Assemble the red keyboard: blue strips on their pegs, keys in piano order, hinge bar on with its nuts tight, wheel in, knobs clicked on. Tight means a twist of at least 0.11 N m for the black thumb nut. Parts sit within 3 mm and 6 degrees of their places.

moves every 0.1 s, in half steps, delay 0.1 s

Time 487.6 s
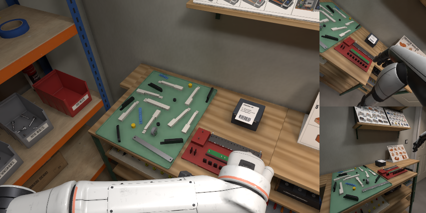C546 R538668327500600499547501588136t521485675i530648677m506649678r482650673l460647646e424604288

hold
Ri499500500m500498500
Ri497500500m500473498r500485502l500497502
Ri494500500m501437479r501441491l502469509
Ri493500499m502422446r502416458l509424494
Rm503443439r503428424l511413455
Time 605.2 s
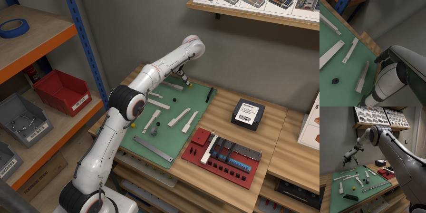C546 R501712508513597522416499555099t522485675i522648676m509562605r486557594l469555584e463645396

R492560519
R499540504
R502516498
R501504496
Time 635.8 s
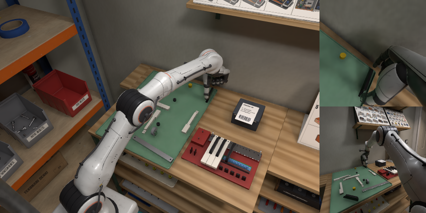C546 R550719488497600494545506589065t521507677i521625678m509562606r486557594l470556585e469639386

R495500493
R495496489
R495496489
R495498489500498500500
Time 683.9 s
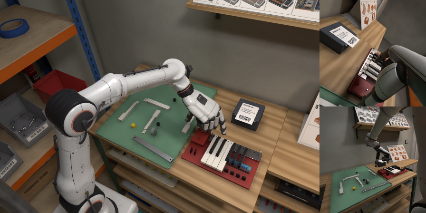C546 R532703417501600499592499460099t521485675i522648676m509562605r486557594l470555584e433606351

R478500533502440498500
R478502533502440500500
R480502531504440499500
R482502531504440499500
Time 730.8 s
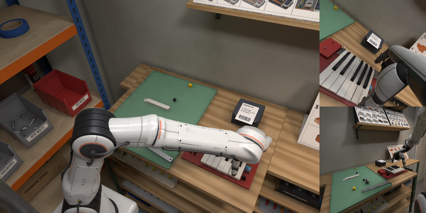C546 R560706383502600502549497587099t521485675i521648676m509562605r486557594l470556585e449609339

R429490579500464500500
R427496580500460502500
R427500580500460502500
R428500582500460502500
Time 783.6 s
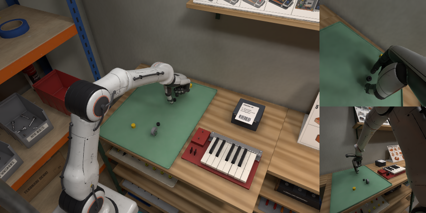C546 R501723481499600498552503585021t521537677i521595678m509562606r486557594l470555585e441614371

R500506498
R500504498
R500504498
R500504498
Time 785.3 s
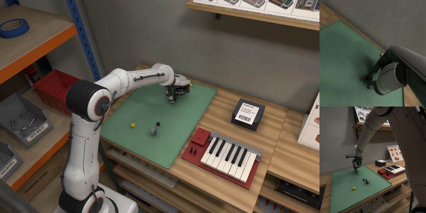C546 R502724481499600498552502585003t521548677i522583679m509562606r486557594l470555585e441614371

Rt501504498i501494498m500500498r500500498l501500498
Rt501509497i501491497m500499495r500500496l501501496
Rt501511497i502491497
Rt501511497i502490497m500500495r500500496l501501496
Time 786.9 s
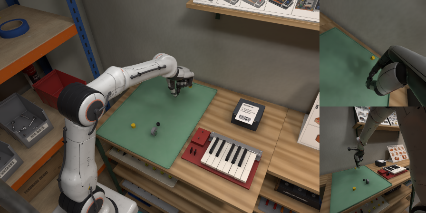C546 R510705470499600499552502585003t522548676i523581678m509564589r485560580l469560572e438610362

R564480415
R565490409
R563494409
R563498409
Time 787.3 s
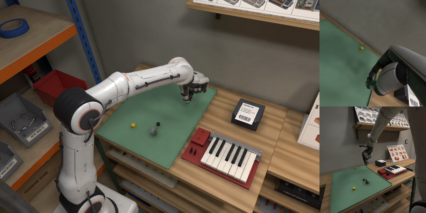C546 R525703451498600499552502585003t522548676i523581678m509564589r485560580l469560572e439608354

R561500410498502498500
R563500409
R563498411
R566500413
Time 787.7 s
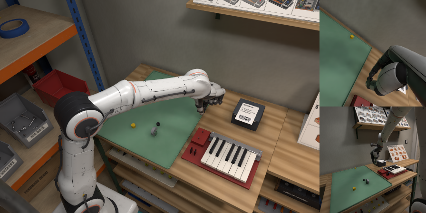C546 R539703431499600499553502585003t522548676i523581678m509564589r485560580l469560572e442608350

R568500413
R570500415
R572500418
R575502422
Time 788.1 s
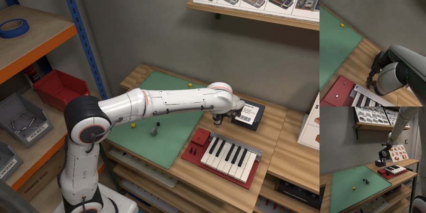C546 R553703415499600499552502585003t522548676i523581678m509564589r485560580l469560572e449609347

R579502425
R582502429
R584502433498502498500
R585506437
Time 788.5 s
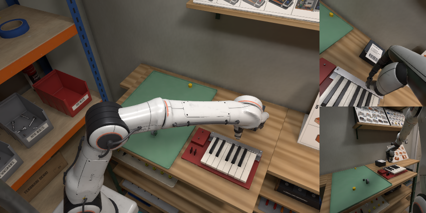C546 R571704399499600498553502585003t522548676i523581678m509564589r485560580l469560572e461615345

R579512440
R564518448
R536524467
R514522486
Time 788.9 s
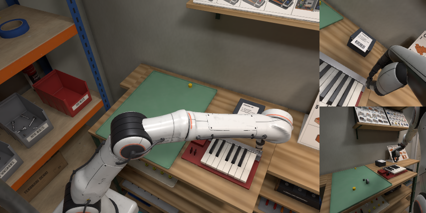C546 R586708388498600498553503585003t522548676i523581678m509564589r485560580l469560572e473622343

R502510498
hold
hold
hold
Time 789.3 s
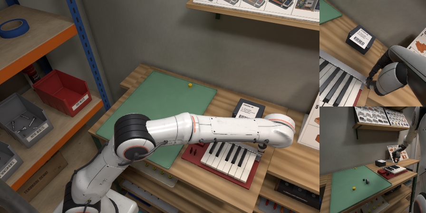C546 R586710388499600498553503585003t522548676i523581678m509564589r485560580l469560572e473623343

hold
hold
R496498501
R494498501
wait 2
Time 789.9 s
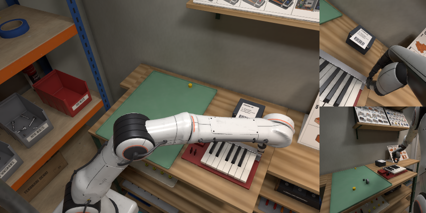C546 R586710388499600498553503585003t522548676i523581678m509564589r485560580l469560572e473622343

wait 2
R498502498
R498508498500500498500
R498510498
R498508500
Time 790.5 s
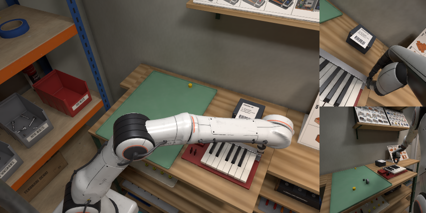C546 R586712388500600498553502585003t522548676i523582678m509564589r485560580l469560572e473622343

R498510498
R498508498
R498502498
hold
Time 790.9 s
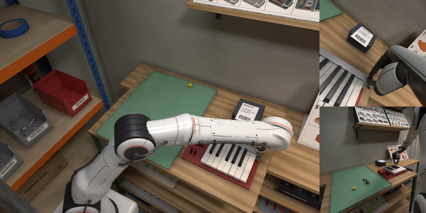C546 R586713388500600498553502585003t522549676i523582679m509564589r485560580l469560572e473623343

hold
Rt501508498i501492498m500500501r500500501l500500501
Rt500498500i500502500m500500503r500499502l500499502
Rt499495500i501505500m500499504r500499503l501499503
Rt495496500i505503500m500499504r500499504l501499503
Rt489500500i510500500m500500503
Rt486505500i513495500m500500503r500500503l501500502
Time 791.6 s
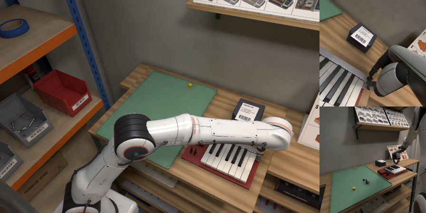C546 R586714388500600497553502585008t517545676i528586679m509563594r486559584l469558576e473623343

Rt488507500i510493500
Rt496508500i504492499m500500502r500500502l500500502
Rt504510499i497490498
Rt509512499i494489497m500500502
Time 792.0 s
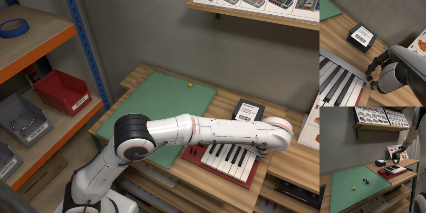C546 R586714388500600497553502585000t508554676i536576678m509564597r486559587l469558578e473623343

Rt510507499i495492498r500500501
Ri496493498
Rt510505498i497494497l501500501
Rt510506498i496493497
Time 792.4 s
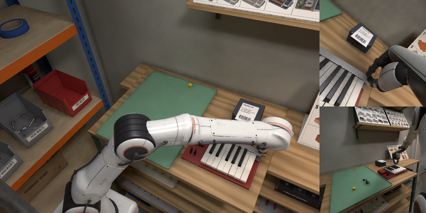C546 R586713388500600498553502585000t511554677i533577679m509563598r486559587l469558579e473623343

Rt511507497i495493496r500499501
Rt511508497i494492496
Rt512509497i495491496m500500501
Rt511510497i495490497
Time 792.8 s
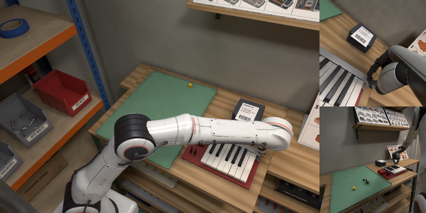C546 R586714388500600498553502585000t515550676i527581679m509563598r486558588l469558579e473623343

Rt510511497
Rt505499500i498500500
Rt503497500i500503500
Rt501495499i499504499
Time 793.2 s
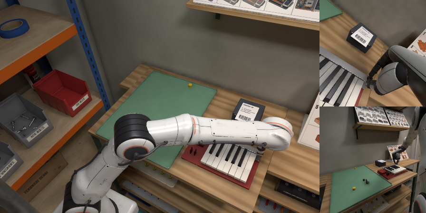C546 R586714388500600498553502585004t523548677i522583679m509563599r486558588l469558579e473623343

Rt498496499i502503499
Rt491499500i508500500
Rt486504500i513497500
Rt485508500i513493500
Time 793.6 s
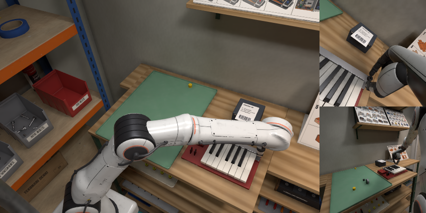C546 R586714388500600497553502585009t518545676i528586679m509563599r486558588l469558579e473623343

Rt491508500i507492500
Rt500509500i500491499
Rt507511499i495489497
Rt509511499i494489497
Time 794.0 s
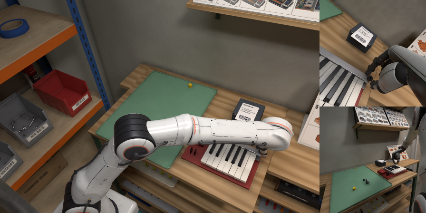C546 R586714388500600497553502585000t508554676i536577679m509563599r486558588l469558579e473623343

Rt510506499i496493497
Ri496493497
Rt511506498i496493497
Rt511506498i495493497
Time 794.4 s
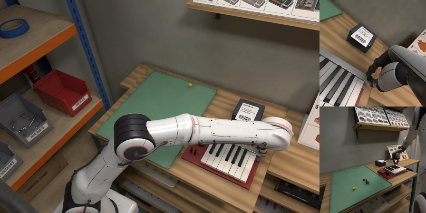C546 R586714388500600497553502585000t510554676i533578679m509563599r486558588l469558579e473623343

Rt512507497i494492496
Rt512508497i494492496
Rt512509497i495490496
Rt511511497
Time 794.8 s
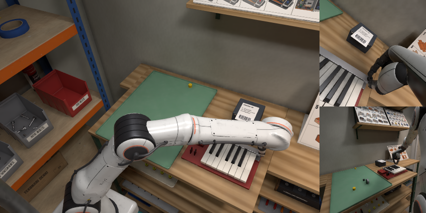C546 R586714388500600498553502585001t516550676i526582679m509563599r486558588l469558579e473623343

hold
Rt504498500i499501500
R496498501t502495500i499504500
Rt501495500i500504500
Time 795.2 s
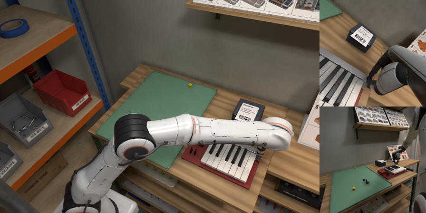C546 R586714388500600498553502585006t523547677i522584679m509563599r486558588l469558579e474623343

Rt494498500i505502500
Rt487502500i511498500
Rt484507500i514494500
Rt489508499i511492499
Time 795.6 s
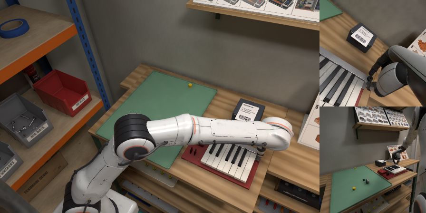C546 R586714388500600497553502585007t514546677i530585679m509563599r486558588l469558579e473623343

Rt497509499i503492499
Rt506510499i497490498
Rt509511499i494489497
Rt510507500i495492498
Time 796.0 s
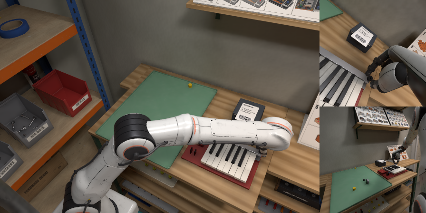C546 R586714388500600497553502585000t508555676i536576678m509563599r486558588l469558579e473623343

Rt510506499i496493497
Ri496493497
Rt511506498i495493497
Rt512507497i495492496
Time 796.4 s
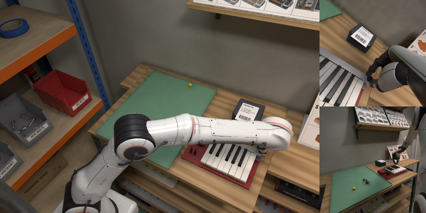C546 R586714388500600497553502585000t511552677i532579679m509563599r486558588l469558579e473623343

Rt512508497i494491496
Rt511510496i495490496
Ri496490496
Rt508511497
